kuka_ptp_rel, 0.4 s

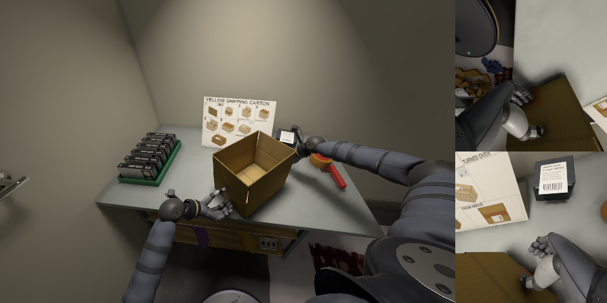R joints 62 73 -82 82 -81 40 -110, 567 -425 843, 16 74 -65, 58 -60 -55, 50, tips 15 15 123, 21 79 125, 4 79 125, -12 79 121, -28 81 109. L joints 12 1 -32 104 46 -73 153, 454 -128 855, 34 -94 0, 23 9 97, 60, tips 15 -10 124, 21 -85 126, 4 -85 125, -13 -85 122, -27 -87 109. Torso joints 678. Base. Head -19 41. Camera 130 -28 1397, 71 -24 -66, -33 -95 0

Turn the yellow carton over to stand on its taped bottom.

R: PTP_REL {A1 -0.83, A2 -1.05, A3 0.99, A4 -4.12, A5 3.27, A6 0.68, A7 -4.78}
R: GRIP(60.1)
R: SET_thumb({thumb_x 1.2, thumb_y 6.2, thumb_z 0.3})
L: PTP_REL {A1 -2.12, A2 2.47, A3 1.50, A4 2.64, A5 1.57, A6 -0.60, A7 -0.45}
L: GRIP(58.0)
L: SET_index({index_x 1.1, index_y -0.4, index_z 0.0})
